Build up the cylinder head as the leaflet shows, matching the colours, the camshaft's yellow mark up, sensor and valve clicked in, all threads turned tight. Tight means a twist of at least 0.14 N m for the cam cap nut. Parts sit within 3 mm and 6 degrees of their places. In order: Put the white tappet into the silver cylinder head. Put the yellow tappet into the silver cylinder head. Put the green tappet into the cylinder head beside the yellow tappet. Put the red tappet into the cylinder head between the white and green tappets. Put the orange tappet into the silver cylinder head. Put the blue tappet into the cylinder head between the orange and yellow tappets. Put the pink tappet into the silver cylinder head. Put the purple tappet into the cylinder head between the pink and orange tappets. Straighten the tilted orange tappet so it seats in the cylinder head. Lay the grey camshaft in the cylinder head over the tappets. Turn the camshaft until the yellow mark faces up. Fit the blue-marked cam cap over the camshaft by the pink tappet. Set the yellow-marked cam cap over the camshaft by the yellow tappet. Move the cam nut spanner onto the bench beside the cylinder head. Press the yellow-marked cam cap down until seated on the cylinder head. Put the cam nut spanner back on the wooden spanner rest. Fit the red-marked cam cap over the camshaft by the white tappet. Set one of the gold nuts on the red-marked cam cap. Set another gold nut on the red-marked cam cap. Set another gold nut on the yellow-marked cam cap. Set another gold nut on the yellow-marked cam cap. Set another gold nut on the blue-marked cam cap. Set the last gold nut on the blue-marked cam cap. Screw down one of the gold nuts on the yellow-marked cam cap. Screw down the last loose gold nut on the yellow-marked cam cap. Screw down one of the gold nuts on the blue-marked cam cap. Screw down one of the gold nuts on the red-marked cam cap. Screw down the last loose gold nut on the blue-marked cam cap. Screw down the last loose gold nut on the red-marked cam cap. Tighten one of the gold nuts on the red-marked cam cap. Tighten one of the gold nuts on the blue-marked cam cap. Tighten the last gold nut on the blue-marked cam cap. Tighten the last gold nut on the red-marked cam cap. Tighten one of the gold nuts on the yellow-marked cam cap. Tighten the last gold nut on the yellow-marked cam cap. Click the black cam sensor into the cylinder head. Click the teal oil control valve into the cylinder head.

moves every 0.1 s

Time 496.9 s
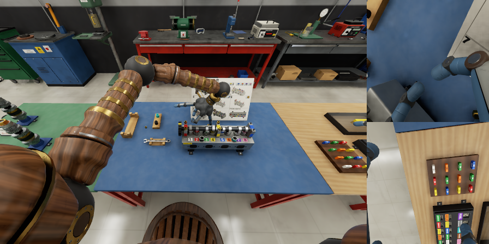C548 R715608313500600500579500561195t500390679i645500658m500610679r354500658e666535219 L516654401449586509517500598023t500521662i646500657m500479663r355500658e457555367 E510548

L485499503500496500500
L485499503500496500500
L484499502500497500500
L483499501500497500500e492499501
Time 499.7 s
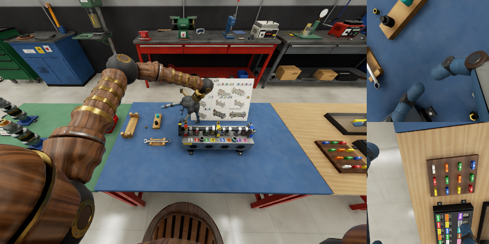C548 R715608313500600500579500561195t500390679i645500658m500610679r354500658e667535219 L495654403448586499498500600023t500521662i646500657m500479663r354500658e441554368 E510548

L480499500
L480499500
L481500500
L481500500e487497498
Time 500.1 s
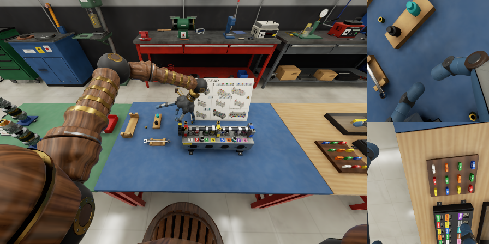C548 R715608313500600500579500561195t500390679i645500658m500610679r354500658e667535219 L487654404448586499498500600023t500521662i646500657m500479663r354500658e434553367 E510548

L480499499e488495498
L481499500
L481499500
L482499500
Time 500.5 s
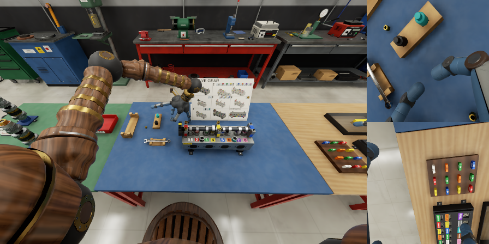C548 R715608313500600500579500561195t500390679i645500658m500610679r354500658e667535219 L479654404448586499498500600023t500521662i646500657m500479663r354500658e427551367 E510548

L485499500
L488499499
L491499499
hold
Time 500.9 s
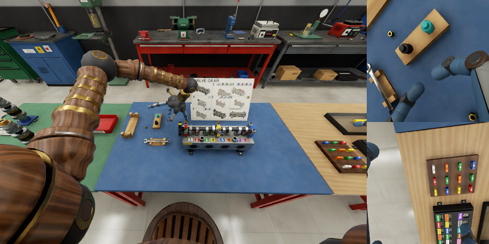C548 R716608313500600500579500561195t500390679i645500658m500610679r354500658e667535219 L474654404448586499498500600023t500521662i646500657m500479663r354500658e423550366 E510548

hold
L499500499
hold
hold
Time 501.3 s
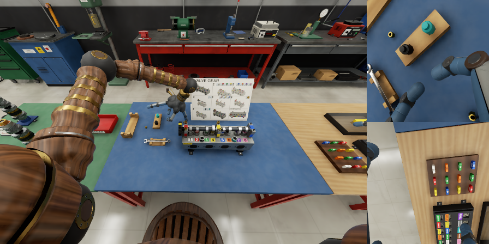C548 R715608313500600500579500561195t500390679i645500658m500610679r354500658e667535219 L473654404448586499498500600023t500521662i646500657m500479663r354500658e422550366 E510548

hold
L501495499
L503491499
L503487499500500499500e503492499
L504485499500501497500e501491499
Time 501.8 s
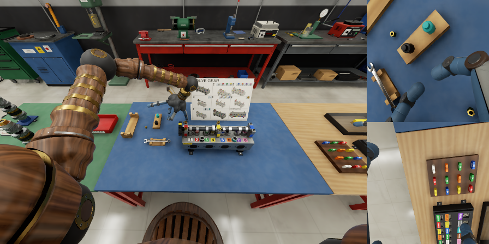C548 R716608313500600500579500561195t500390679i645500658m500610679r354500658e667535219 L475651404449586499498500600023t500521662i646500657m500479663r354500658e423548365 E510548

L516488498499503492500e497497499
L530495497497506485500e492504499
L540507498496510476500e483516499
L543515500497513471500e475525498
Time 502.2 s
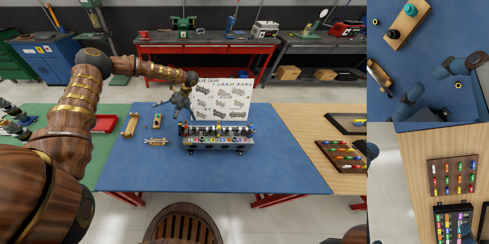C548 R715608313500600500579500561195t500390679i645500658m500610679r354500658e667535220 L487649404468595499508503600023t500521662i646500657m500479663r354500658e418549365 E510548

L538521501499511473500
L530522502500508479500
L518520501500505487500
L508516500500503493500
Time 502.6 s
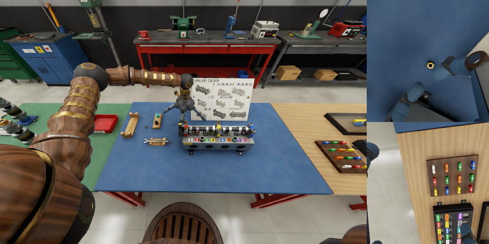C548 R716608313500600500579500561195t500390679i645500658m500610679r354500658e667535219 L502658404497600500521501598023t500521662i646500657m500479663r354500658e411561364 E510548

L501509500
hold
hold
hold
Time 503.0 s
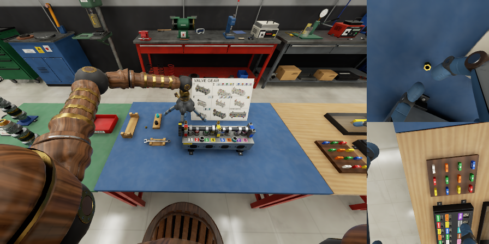C548 R716608313500600500579500561195t500390679i645500658m500610679r354500658e667535219 L502661404500600500522500597023t500521662i646500657m500479663r354500658e410564364 E510548

L499505499501502500500
L499512499501504500500e503506501
L498518499500505500500e504509502
L498521499500505499500e503513501
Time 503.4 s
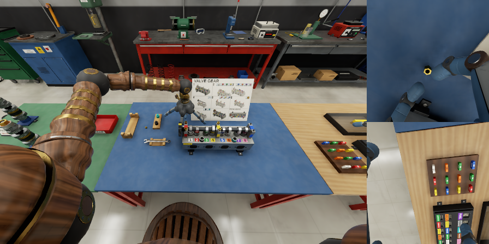C548 R716608313500600500579500561195t500390679i645500658m500610679r354500658e667535220 L502666405500600500527500596023t500521662i646500657m500479663r354500658e410566364 E510548

L499520498e504512501
L499513499e504509501
L499506499501500500500
hold
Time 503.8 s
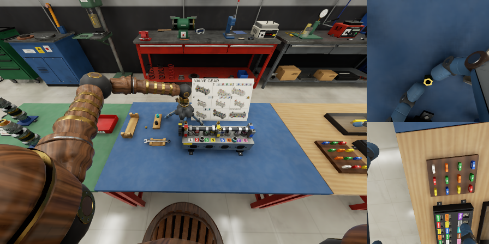C548 R716608313500600500579500561195t500390679i645500658m500610679r354500658e667535219 L502672404500600500530500595022t500521662i646500657m501479662r354500658e411569364 E510548

Lt500501501
Lm499499501
Lt500498501m499502501
L499500499t500495500m499504500
L499501499m500505500
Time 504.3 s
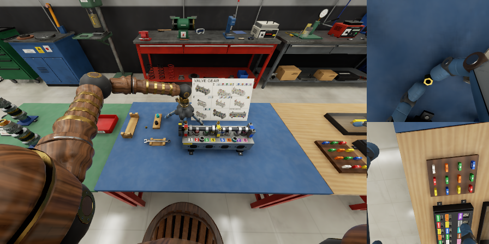C548 R716608313500600500579500561195t500390679i645500658m500610679r354500658e667535220 L502672404500600501530499595017t500518663i646500657m500481663r354500658e411569364 E510548

Lt500495500m500505500
Lt500495500m500504500
Lt500495500m500504500
Lt500500499i499500501m500501500
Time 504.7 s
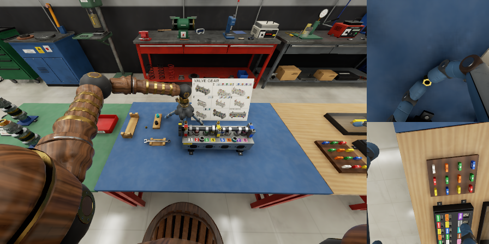C548 R716608313500600500579500561195t500390679i645500658m500610679r354500658e667535220 L502672404500600501530499595010t500514663i646500657m500484663r354500658e411569364 E510548

Lt500499498i497500503m500504497r502500502
Lt500497497i493500506m500507495r508500506
Lt500496497i493500506m500507495
L499499500i492500506r508500506
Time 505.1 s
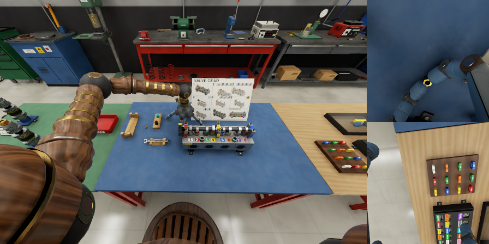C548 R716608313500600500579500561195t500390679i645500658m500610679r354500658e667535220 L502673404500600501530499595008t500514662i641500662m500486661r360500662e411569364 E510548

L499493499i492500506r508500506
L500486499t500496498i492500506
L503477497i492500505r508500505
L508469496i492500505r508500505
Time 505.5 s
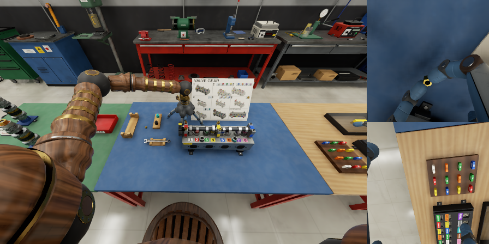C548 R716608313500600500579500561195t500390679i645500658m500610679r354500658e667535219 L504665404500600501530499596008t500514662i631500669m500486661r369500669e410567364 E510548

L518462493500502500500t500496497i492500505r508500505e515481504
L528459488500503500500i492500505r508500505e522477505
L536459485500505500500i491500505r509500505e529480506
L541461483499506500500i494500503r508500504e534484506
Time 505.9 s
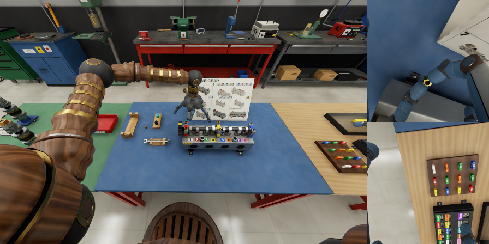C548 R716608313500600500579500561195t500390679i645500658m500610679r354500658e667535220 L517648399500600501535499594008t500514662i621500675m500486661r379500675e417557365 E510548

L544463481499508500500e537483505
L546465481500509500500i497500501r504500502e540484504
L547467480500509500500e542488503
L548470480500509500500i497500501e545492502
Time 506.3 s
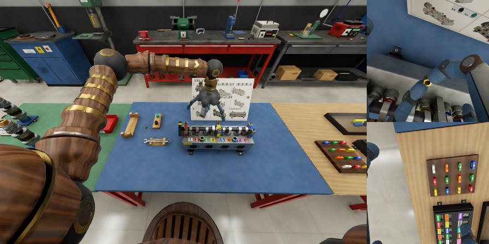C548 R715608313500600500579500561195t500390679i645500658m500610679r354500658e667535219 L537633390500600500547500588008t500514662i617500676m500486661r384500677e433550367 E510548

L550473479500509500500e548493500
L551475479500510500500e551494498
L552478479500510499500e552495496
L553482478500509499500e553496493
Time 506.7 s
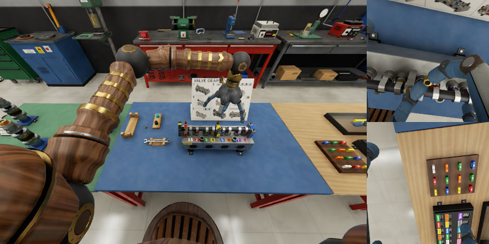C548 R715608313500600500579500561195t500390679i645500658m500610679r354500658e667535219 L560623381500600500559500580008t500514662i616500677m500486661r385500677e454546366 E510548

L554486477500509499500e555499490
L554490477501509500500e556502487
L552495478501507500500e555505485
L548501480500506499500e550508484
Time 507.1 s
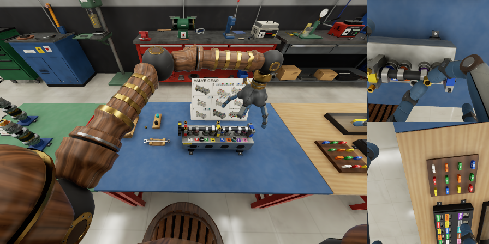C548 R715608313500600500579500561195t500390679i645500658m500610679r354500658e666535220 L584620372499600500569501573008t500514662i616500677m500486661r385500677e477546361 E510548

L538508484500505499500
L528511487501503499500
L516512492
L506511496501501499500
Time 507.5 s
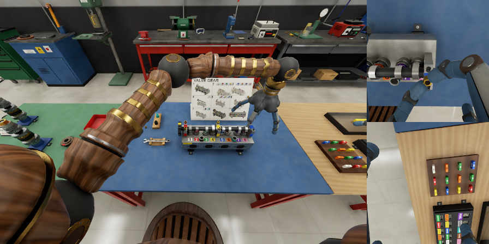C548 R715608313500600500579500561195t500390679i645500658m500610679r354500658e666535220 L595625367500600500572500570008t500514662i616500677m500486661r385500677e490550356 E510548

L500507499
hold
hold
hold
L499501499
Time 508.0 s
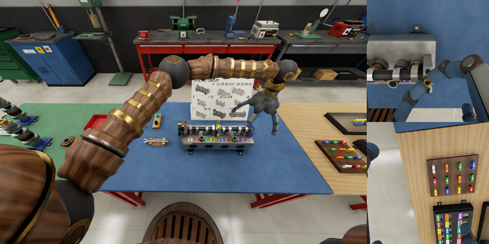C548 R715608313500600500579500561195t500390679i645500658m500610679r354500658e666535220 L595626367500600501572500569008t500514662i616500677m500486661r385500677e491551356 E510548

L499504499500500499500
L498506498
L498506498
L499505499e505503498
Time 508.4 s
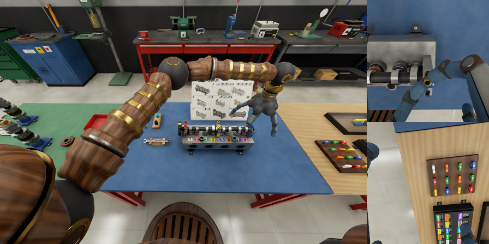C548 R715608313500600500579500561195t500390679i645500658m500610679r354500658e666535219 L595628367501600500572499569008t500514662i616500677m500486661r385500677e490553356 E510548

L499505499e506503498
L499505499e505504498
L498506498
L498503499
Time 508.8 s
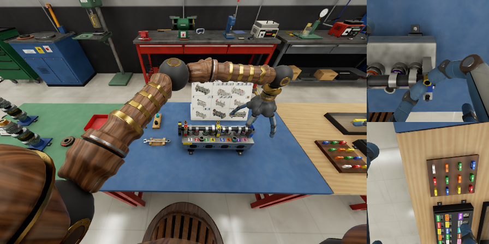C548 R715608313500600500579500561195t500390679i645500658m500610679r354500658e666535220 L595631367501600501572499569008t500514662i616500677m500486661r385500677e490553357 E510548

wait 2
Lt500497498m500504498
L499499499t500499499m500502499
L499497499t500501500m500499500
L499496499t500501500m500499500
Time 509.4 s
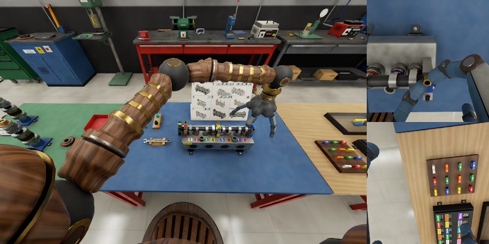C548 R715608313500600500579500561195t500390679i645500658m500610679r354500658e666535220 L595631367501600500572499569010t500514662i616500677m500485662r385500677e490553357 E510548

L498490499t500502500m500498500
L495484499t500502499m500498499
L483482502t500505500i506500497m500496500r494500497
L469483506t500505501i516500491m500496501r483500491e476488509
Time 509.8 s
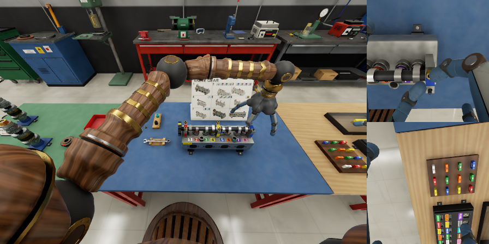C548 R715608313500600500579500561195t500390679i645500658m500610679r354500658e666535220 L592626367501600501572499569015t500517661i617500677m500482661r384500677e487551358 E510548

L454486510t500504501i517500491r477500486e460489514
L443490512i516500490m500498501r479500486e450491515
L436494513i514500490r486500489e444494514
L434496512i512500491r492500493e443495511
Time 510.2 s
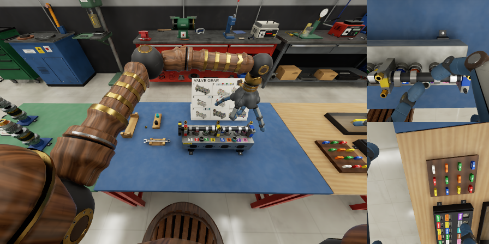C548 R715608313500600500579500561195t500390679i645500658m500610679r354500658e666535219 L570622372502600501572498569022t500521663i637500665m500479662r359500662e464545364 E510548

L434498512i509500493m500499500r495500496e443497508
L435499512499499501500e444498504
L434501512499497503500e447497500
L434502512499494504500i501500499e452496497
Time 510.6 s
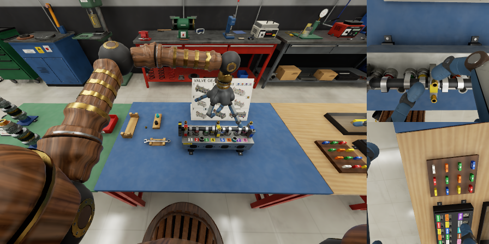C548 R715608313500600500579500561195t500390679i645500658m500610679r354500658e667535219 L542622378500600501571499571023t500521663i645500658m500479662r354500657e438543366 E510548

L434502512500492506500e457494495
L434503512500490508500e461493493
L435504512501488508500e466492492
L435504512502486509500e467490490
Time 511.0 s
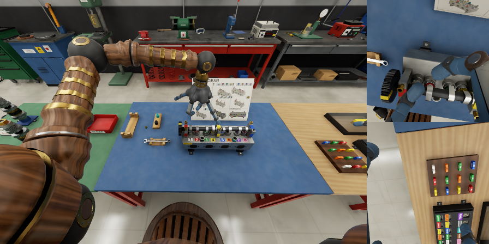C548 R715608313500600500579500561195t500390679i645500658m500610679r354500658e667535220 L514623384491600501559504580023t500521663i646500658m500478662r354500658e418540363 E510548

L435504511502485510500e470489489
L435505511503485510500e472491489
L435505511504486510500e473491488
L435506511504486510500e475491488
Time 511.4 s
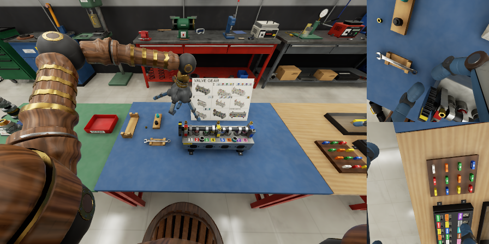C548 R716608313500600500579500561195t500390679i645500658m500610679r354500658e667535220 L486625389477597503540507592023t500521663i646500658m500478662r354500658e403535357 E510548

L435507511504486509500e476492487
L436507510505487509500e477493487
L435507510505488508500e476495486
L435507510505489507500e474495484
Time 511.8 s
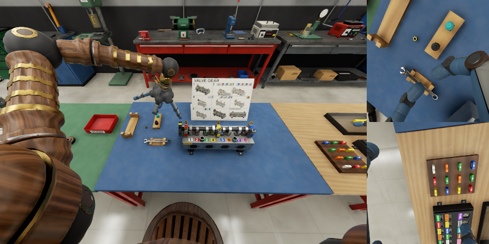C548 R716608313500600500579500561195t500390679i645500658m500610679r354500658e667535220 L457629394465594503520504598023t500521663i646500658m500478662r354500658e391531350 E510548

L435508509504492506500e473498483
L436509508503494505500e473500482
L435509508e471502480
L435510508501499501500e469503477
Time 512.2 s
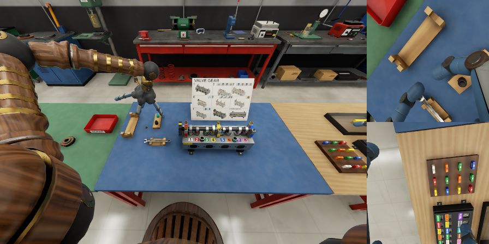C548 R716608313500600500579500561195t500390679i645500658m500610679r354500658e667535220 L429633398458591503510501600023t500521663i646500658m500478662r354500658e377531341 E510548

L437510507e470505477
L441511506e474506479
L450512504e479508483
L461513502501500501500e485508488
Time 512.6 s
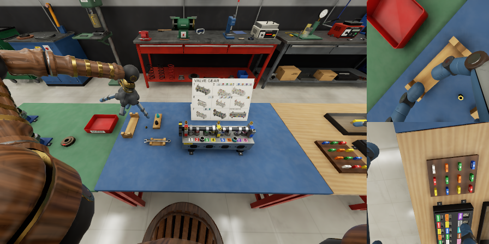C548 R716608313500600500579500561195t500390679i645500658m500610679r354500658e668535220 L404638402459591503510501600023t500521663i646500658m500478662r354500658e365533331 E510548

L477514500e493508496
L491513500
L498509499
hold
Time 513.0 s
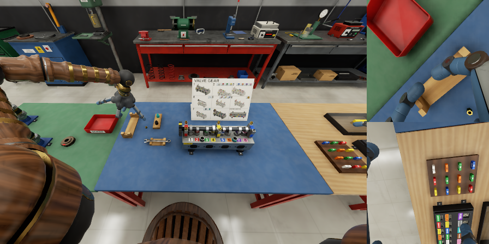C548 R716608313500600500579500561195t500390679i645500658m500610679r354500658e668535220 L398643402458591504509500600023t500521663i646500658m500478662r354500658e363536330 E510548

hold
hold
L499506500
L499513500
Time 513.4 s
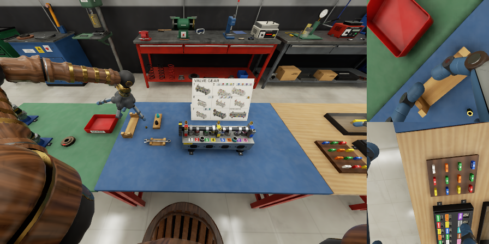C548 R716608313500600500579500561195t500390679i645500658m500610679r354500658e668535220 L398644402458591504510500600023t500521663i646500658m500478662r354500658e363536330 E510548

L500522500
L500526500
L499525499e502515507
L499518498e502510505
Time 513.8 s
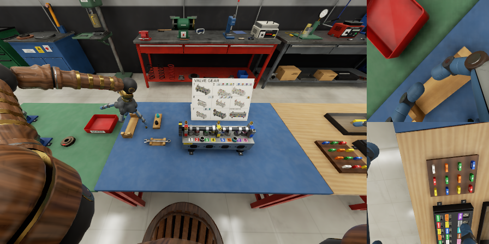C548 R716608313500600500579500561195t500390679i645500658m500610679r354500658e668535220 L398654402458591504509500600023t500521663i646500658m500478662r354500658e363543332 E510548

L500509495e500506502
L501502492e498503499
L501499489e498500498
L502500486e498497497
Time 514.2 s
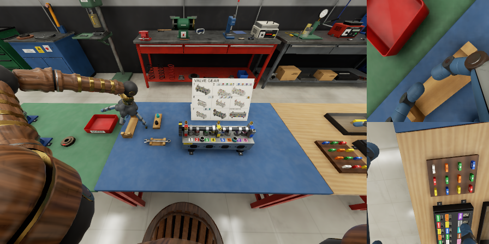C548 R716608313500600500579500561195t500390679i645500658m500610679r354500658e668535220 L399657399458591504509500600023t500521663i646500658m500478662r354500658e362544332 E510548

L502500484
L502500483
L502499483
L502499484
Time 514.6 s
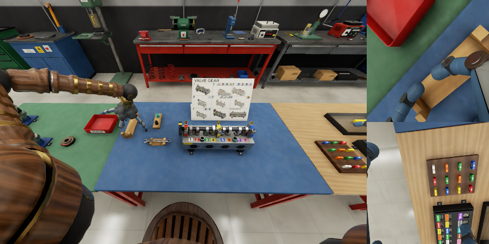C548 R716608313500600500579500561195t500390679i645500658m500610679r354500658e668535220 L400657392458590504510500600023t500521663i646500658m500478662r354500658e360542330 E510548

L502500487
L501499491
L500494497
L499489502
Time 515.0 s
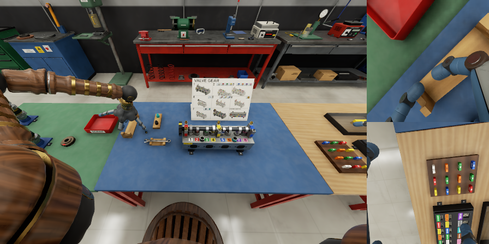C548 R716608313500600500579500561195t500390679i645500658m500610679r354500658e668535220 L401656389458591504510500600023t500521663i646500658m500478662r354500658e360541328 E510548

L498485503
L499483500501498499500e501488497
L507481496504490496500
L517481494507481493500
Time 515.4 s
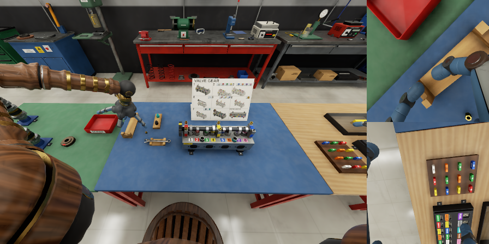C548 R716608313500600500579500561195t500390679i645500658m500610679r354500658e668535220 L403649389460591504503497600023t500521663i646500658m500478662r354500658e359537326 E510548

L524486492510473491500
L528494490511467490500e496507498
L529500489510463489500e497510500
L529504490509461488500e495515500
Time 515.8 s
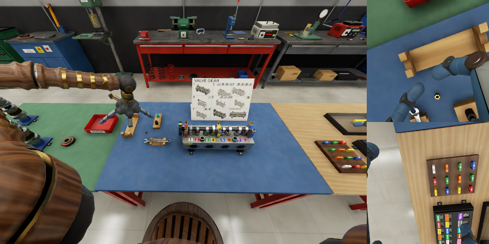C548 R716608313500600500579500561195t500390679i645500658m500610679r354500658e668535220 L415645385472596503456485588023t500521663i646500658m500478662r354500658e357539325 E510548

L529508492508461488500e493521500
L527511492507461488500e495522501
L526514493505461488500e497523502
L525517494503463489500e496526502
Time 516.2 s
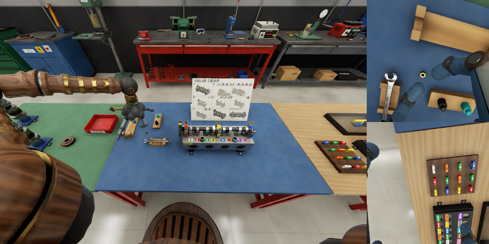C548 R716608313500600500579500561195t500390679i645500658m500610679r354500658e668535220 L428650382488599501412489545023t500521663i646500658m500478662r354500658e355547324 E510548

L521520496502469491500e499526504
L516521498501475493500e500524504
L509519499500483494500e498521501
L504515499500491496500
